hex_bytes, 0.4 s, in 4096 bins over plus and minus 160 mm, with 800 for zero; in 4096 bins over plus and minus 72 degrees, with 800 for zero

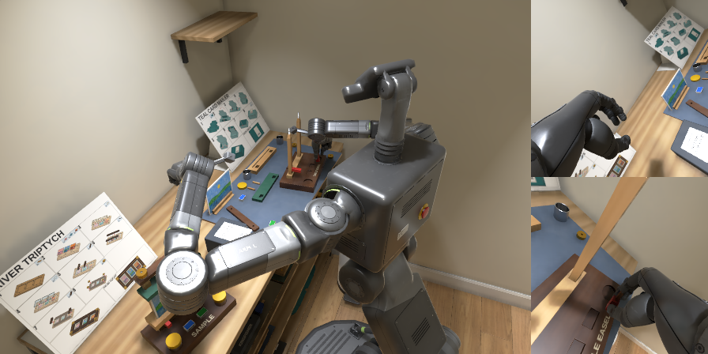R 171 940 1410, 0 100 1, 33 -1 94, 15, tips 22 38 125, 21 64 127, 4 73 125, -10 40 66, -21 39 59. L -274 684 893, -14 97 22, 51 26 -82, 24, tips 15 -27 124, 24 -66 125, 6 -66 125, -10 -41 66, -22 -40 59. Base. Camera 1860, -4 59 80, 100 7 0

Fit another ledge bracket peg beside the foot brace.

83280A85D800800800DF87FD7E380C800800800800800800800800800800800800800800800800800800C00800800800800800800800800800800800800800800800800800800
